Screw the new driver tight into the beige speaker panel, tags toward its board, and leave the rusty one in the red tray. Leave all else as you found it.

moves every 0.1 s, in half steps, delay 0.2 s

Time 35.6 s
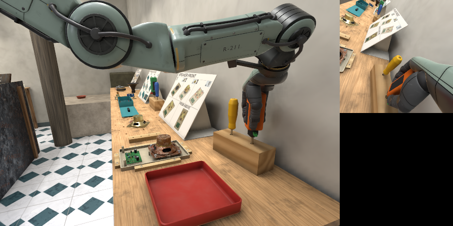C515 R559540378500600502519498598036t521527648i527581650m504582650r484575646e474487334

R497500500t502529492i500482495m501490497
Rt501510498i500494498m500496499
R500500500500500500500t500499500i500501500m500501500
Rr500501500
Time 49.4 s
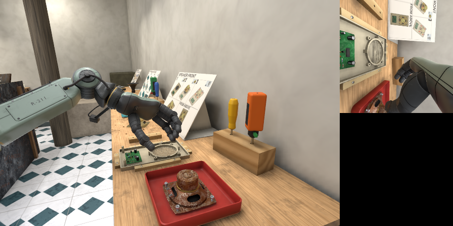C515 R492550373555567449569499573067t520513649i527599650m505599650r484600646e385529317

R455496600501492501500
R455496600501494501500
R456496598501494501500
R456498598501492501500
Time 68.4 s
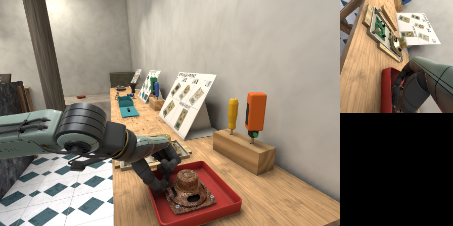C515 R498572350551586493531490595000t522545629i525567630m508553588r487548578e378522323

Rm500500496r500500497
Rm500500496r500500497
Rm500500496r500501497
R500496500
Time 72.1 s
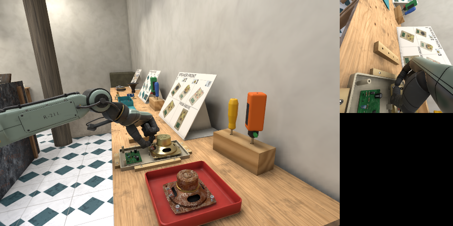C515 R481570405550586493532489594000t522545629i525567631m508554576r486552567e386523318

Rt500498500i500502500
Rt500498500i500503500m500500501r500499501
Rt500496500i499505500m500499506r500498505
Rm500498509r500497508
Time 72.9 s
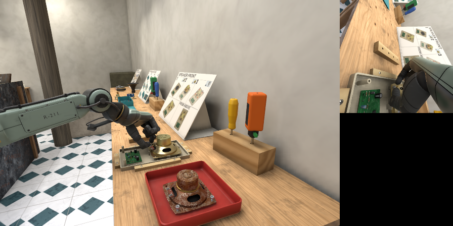C515 R481570405550586493532489594003t522541629i524573631m508552584r487549575e386523318

Rr500500502
Rm500501502
hold
R500494500
R500480500
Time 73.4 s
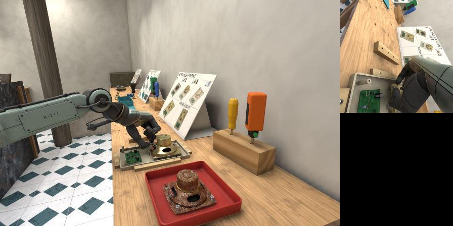C515 R481570405550586493532489594003t522540629i524573631m508552589r487549580e386523318

R504464493
R515446478
R526438456
R541442434
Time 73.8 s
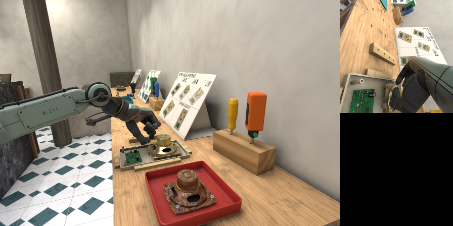C515 R482564404550586493531489594003t522540629i524573631m508552590r487549580e386523318

R549454420
R553464413
R557474408
R558482407
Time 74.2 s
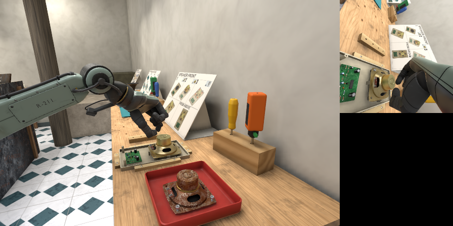C515 R492552386550586494531489594003t522540629i524573631m508552590r487549580e385523319

R558490407497504500500
R558498407
R558504407499504501500
R558510407499506501500
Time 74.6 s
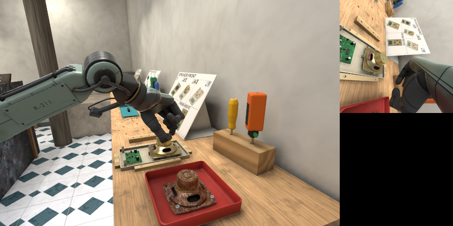C515 R503549369550586493532489594003t522540629i524573631m508552590r487549580e387523322

R558520410
R558530412499506499500
R553544424499506499500
R543560441
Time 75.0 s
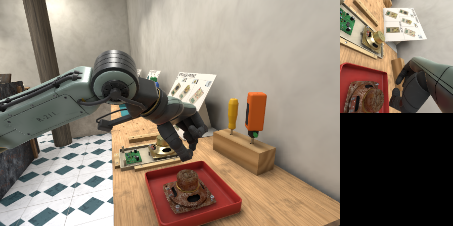C515 R518553346550586492535489593003t522540629i524573631m508552590r487549580e399523323

R528560463499504499500
R513546482
R504528496
R499512501
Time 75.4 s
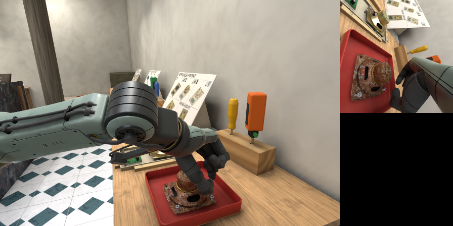C515 R524564337550586490537489592003t522540629i524573631m508552590r487549580e403522322

hold
hold
hold
R500508500
R501516501
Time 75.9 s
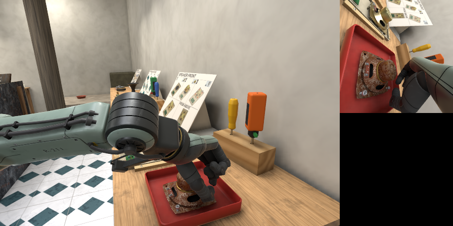C515 R524567336550586490537489592003t522540629i524573631m508552590r487549580e403522322

R501520501
R500518500
R500514500
R500510500
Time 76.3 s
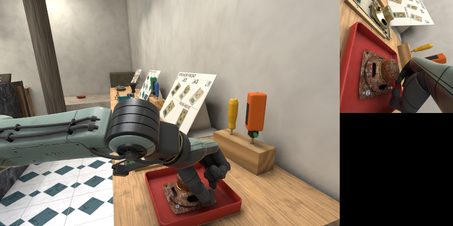C515 R525569337550586490537489592003t522540629i524573631m508552590r487549580e403522322

R500506500
hold
hold
Rt500502500i500498500
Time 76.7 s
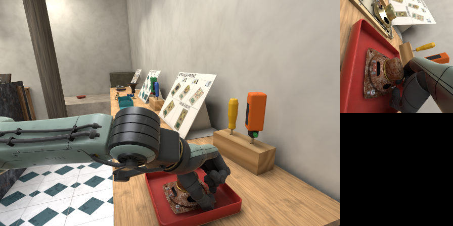C515 R525572337550586490537489592003t522540629i524573631m508552590r487549580e403522322

Rt500505500i501495500
Ri501495500
Rt500504500i501494500
Rt500503500i500495500
Rt500503500i500495500
Rt500501498i500498498r500500499
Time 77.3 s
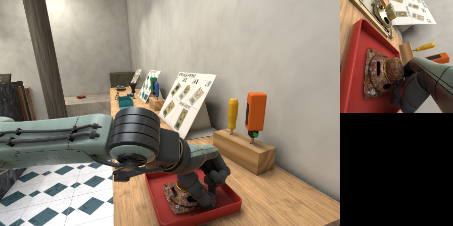C515 R525572337550586490537489592000t522545629i525567631m508552590r487549580e403522322

Rt501503497i501497497m500500497r500500497
Rm500499496r500500496
Rt501506498i501495498
Rm500500496r500500497
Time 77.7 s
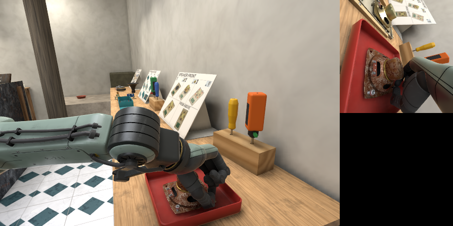C515 R525572337550586490537489592000t522545629i525566631m508552589r487549579e403522322

Rt501507497i501494497m500500496r500500497
Rm500500496r500500497
Rm500500496r500501497
R500496500m500500496r500501497
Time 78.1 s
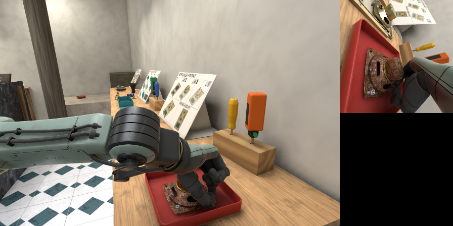C515 R525572337550586490537489592000t522545629i525566631m508552583r487549574e403522322

R500488500
R500472500m500501497r500501497
R502458504499502501500
R504448520500514500500
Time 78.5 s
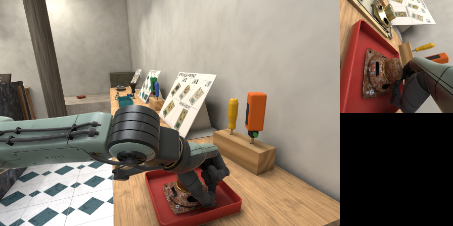C515 R524570337550586490537489592000t522545629i525566631m508552578r487550570e403522322

R506446535500524500500m500502499r500501498
R504456549500530500500
R501464558500534500500
R499472564500534500500
